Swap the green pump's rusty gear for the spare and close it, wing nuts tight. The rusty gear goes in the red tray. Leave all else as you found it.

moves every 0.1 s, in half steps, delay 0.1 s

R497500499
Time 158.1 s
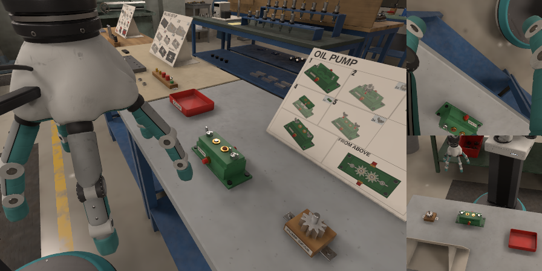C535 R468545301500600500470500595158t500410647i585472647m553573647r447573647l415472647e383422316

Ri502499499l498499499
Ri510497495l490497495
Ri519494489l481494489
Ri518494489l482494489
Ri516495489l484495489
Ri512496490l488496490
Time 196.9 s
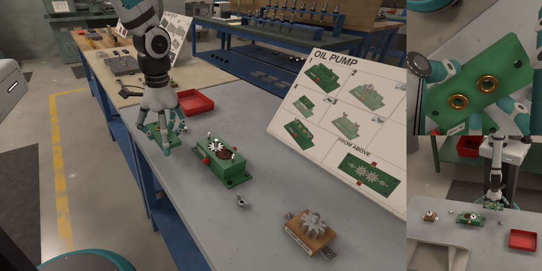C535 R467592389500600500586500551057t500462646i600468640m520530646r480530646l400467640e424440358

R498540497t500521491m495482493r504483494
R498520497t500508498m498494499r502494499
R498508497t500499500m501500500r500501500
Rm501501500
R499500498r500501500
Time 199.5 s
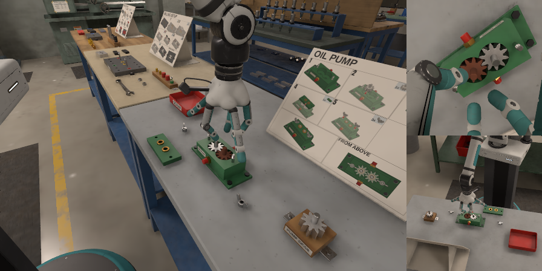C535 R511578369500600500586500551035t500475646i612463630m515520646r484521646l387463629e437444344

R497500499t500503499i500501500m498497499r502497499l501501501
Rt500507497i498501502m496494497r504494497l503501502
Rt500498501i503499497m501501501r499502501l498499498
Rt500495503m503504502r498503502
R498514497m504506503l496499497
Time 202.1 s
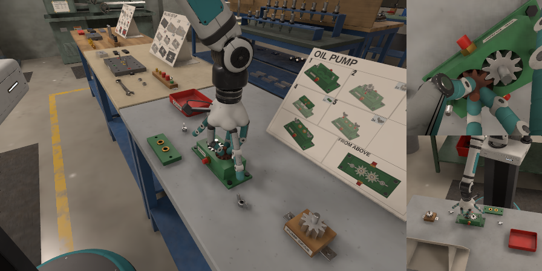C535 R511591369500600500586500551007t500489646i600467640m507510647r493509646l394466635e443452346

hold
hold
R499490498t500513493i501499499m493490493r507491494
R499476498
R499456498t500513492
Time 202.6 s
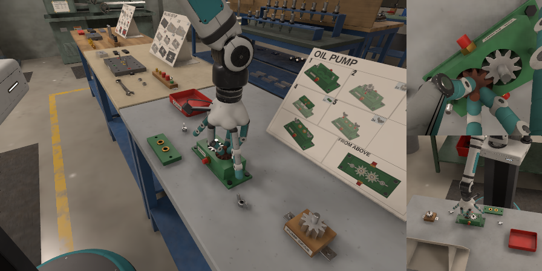C535 R511590369500600500586500551007t500489647i600468640m507510647r493509646l400467640e443451346

R496438500t500514491i499500501m492489492r508490492
R492428514t500515490i498501501m492488491r509489491
R487434536t500515490r509488491
R478454570m491487491
R471476598i497501502
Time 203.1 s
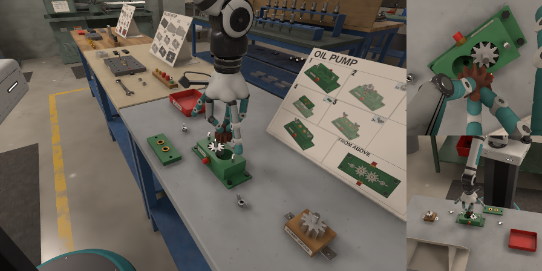C535 R509574375500600500586500551006t500489646i597468641m507510646r494509646l400467640e436444345

R466492613
R465498615
R464498616
R464498616
R465498615
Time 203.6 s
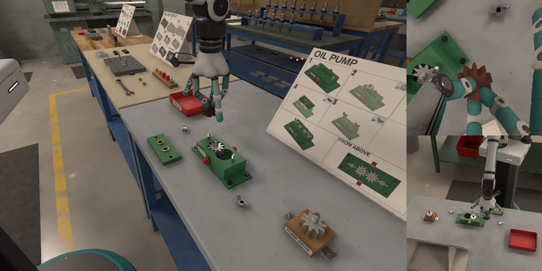C535 R500572406500600499586500551006t500489646i595469643m507510647r494509646l400467640e431445358

R465498615
R465498615502498499500
R464500614
R464498614
R465500615
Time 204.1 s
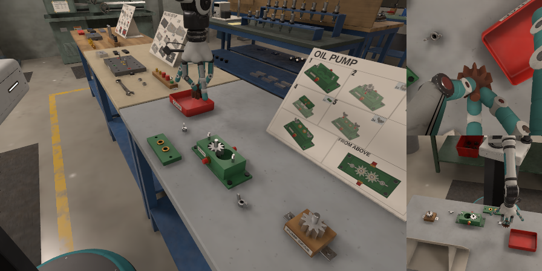C535 R491573438500600499585500552006t500489646i595469643m507510647r494509646l400467640e428454373

R466506613
R469516602
R478528570
R485536537
R493524511
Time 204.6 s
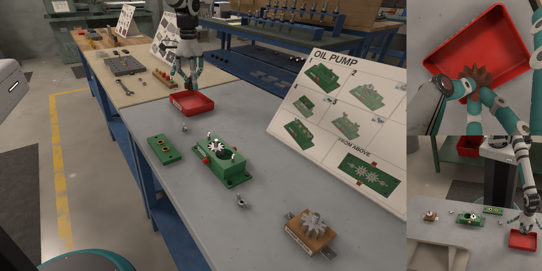C535 R484577463500600499585500552006t500489646i595469643m507510647r494509646l400467640e426469387

hold
hold
hold
R501524494501500502500
R503550493501502502500
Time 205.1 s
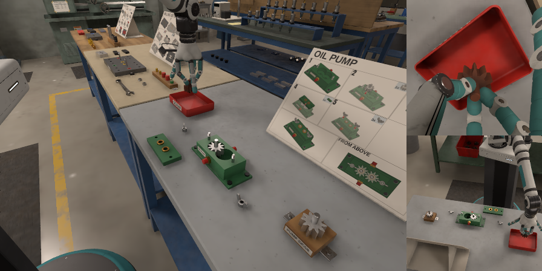C535 R483580465500600500585500552006t500489646i595469643m507510647r494509646l400467640e426472389

R501562494
R498552497t500511494m493490493r507492494
R498534497t500504498m498496498r502497498
R498514497t500499500m500501500r500501500
R497502495m500501500
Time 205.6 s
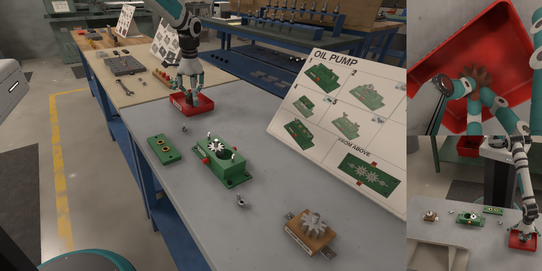C535 R484593464500600500586500551008t500488647i595469643m507510647r493509646l400467640e428480391

Rm500501500r500501500
Rt500500499m500501499r500501499
Rt500497499m502502499r498502499
Rt500492499i506498496m504505499r496505499l496499497
Rt500489500i510497493m506508500r493508500l492497493
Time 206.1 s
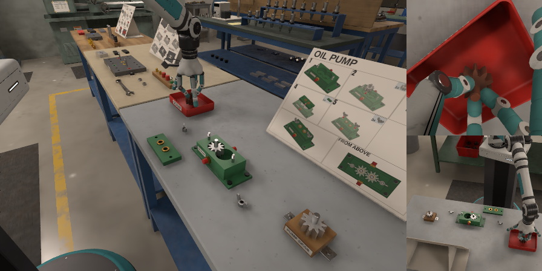C535 R484593464500600500586500551013t500486646i595469643m509512646r492512646l400467640e428480391

R498494497t500492501i510497493r495507501
R498480497i510497493m503504501l494498495
R499462494i509497492m501501500l494498496
R501440483i507497493
R513432464t500501500i505498495l492498493
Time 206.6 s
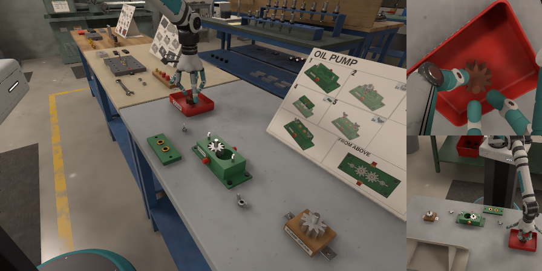C535 R484588464500600500586500551031t500476647i608465634m514519647r486519647l394465636e428478390

R528448431500502500500t500504498i504499496m498497499r502497499l495499495
R542472401500504500500t500502500i505499496m499499500r501498500l495499496
R549490385500504500500t500503499m499498499r502498499l499499499
R550496380t500499501m501501501r500500501l498499499
R550500380498504501500i503499497m500500501
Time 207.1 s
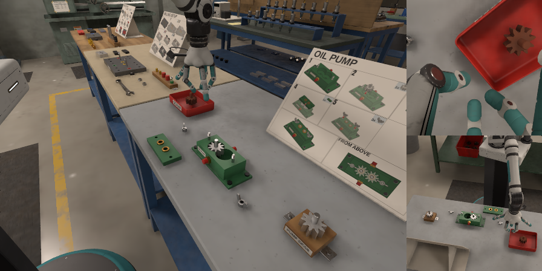C535 R495579442500600501587500549026t500479646i611464631m512517646r488517646l388463630e431463379

R550500380m500500501
R552500379499504498500i502499498
R552498379499504498500
R549498378
R550500380500504500500
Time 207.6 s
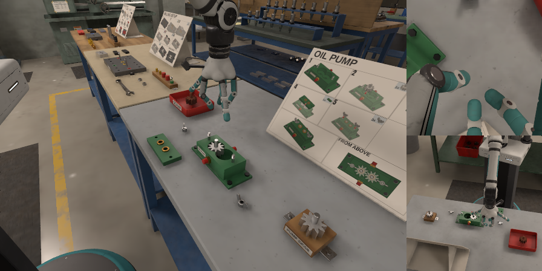C535 R509579410500600500588500547027t500478647i612464630m513517647r487518647l388464630e437455364

R550500380
R550500380499504498500
R552498379499504498500
R552500379
R550500380498504501500
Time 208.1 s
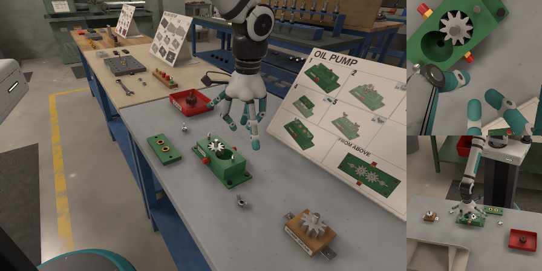C535 R524579378500600501590500544027t500478647i613463629m513517647r487518647l389464630e444454350

R550500380
R550500380499504498500
R550500380499504498500
R550498380500504500500
R550500382500504500500
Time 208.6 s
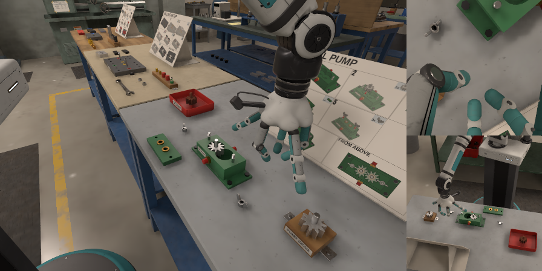C535 R538578347500600500591500541027t500478647i613463629m513517647r487518647l389464630e451458335

R548502383499504498500
R544500393
R535500415499502498500
R522500444
R509500473
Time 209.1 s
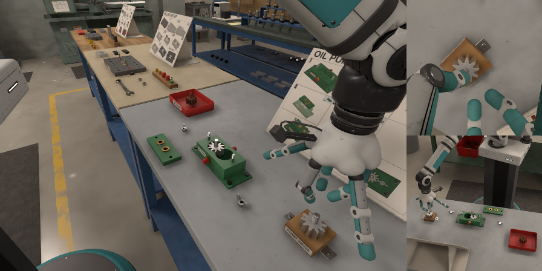C535 R551579320500600501592500538027t500478647i613463629m513517647r487518647l389464630e457467322

hold
hold
R491524501
R488548500500502500500
R490558499
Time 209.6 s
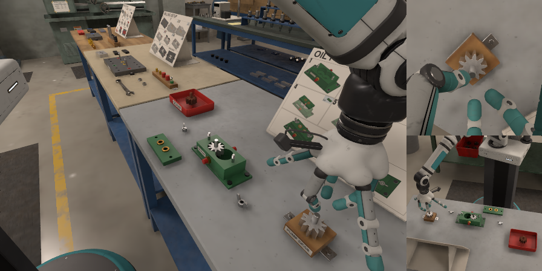C535 R551582318500600500592500538027t500478647i613463629m513517647r487518647l389464630e458469320

R494548499500500500500t500502500m499498500r502497500
R494532499t500505500m497496500r503495500
R497516499t500505500m497495500r504495500
Rt500505500m496495500r504494499
Rt500505500m496495500r504494499
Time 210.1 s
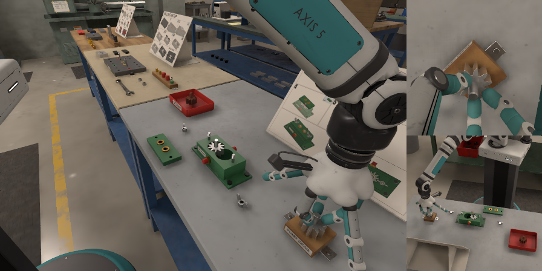C535 R551591318500600500593500538018t500483647i613463629m510514647r490514647l389464630e461475320

Rt500505500m496495500r504495500
Rt500505500m496495500r503495500
R496500500t500500499m496495499r501499499
Rm495493501
Rt500507496i499500500m495494497r505494496l499500499
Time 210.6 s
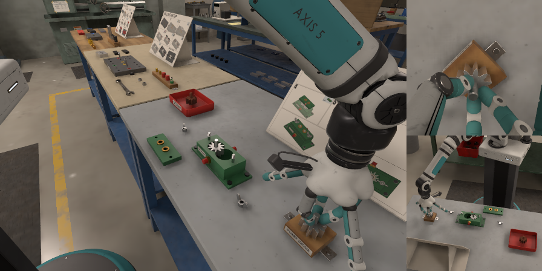C535 R551591318500600500593500538009t500486647i613463629m507509648r493509648l389464630e461475320

Rt500516492i497501503m492489491r510488492l502501501
Rt500524486i494502505m488485484r513483488l505502504
Rt500519489i493502506m490487487r510486490l507502505
R497498499i493502506m490487489l505502504
R497488499t500517490i494502505r509485490l503501502
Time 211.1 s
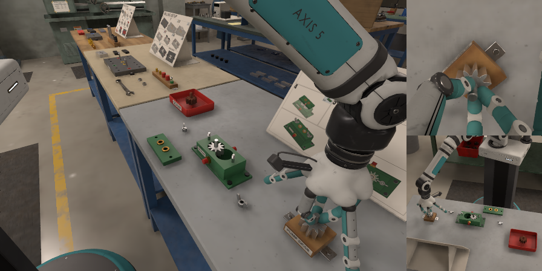C535 R551591318500600500593500538005t500488647i606465635m506508647r494509647l398467638e461475320

R497474499i495502504
R495450503t500518489m490486489r509484489l499500500
R489428509500498500500t500521486m489485487r511482487
R472422531500494500500t500523485m487483486r512481486
R455432556500490500500t500524484m487482485r512480485l499499499
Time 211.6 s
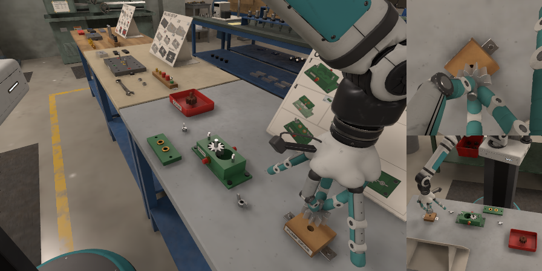C535 R549580319500600500592500539005t500488647i601467640m505507647r494509647l401468641e458469321

R435458582500486500500i499500500l502500501
R424482598500484500500
R417494605500482500500
R418496607501482502500i496501502l503501502
R417498605501482502500i494502503
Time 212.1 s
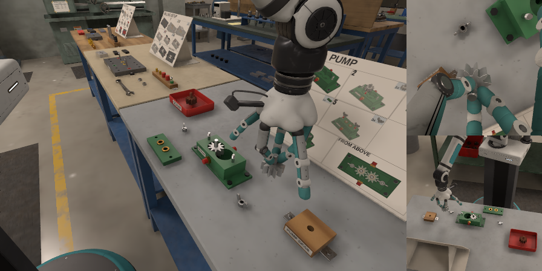C535 R531572343501600500586500551005t500488647i599468640m505507647r494509647l402468641e446451331

R417502605501482502500
R421516600500482500500i495502503
R430532588500484500500i495502503m487483485
R457548552501490502500
R484554517
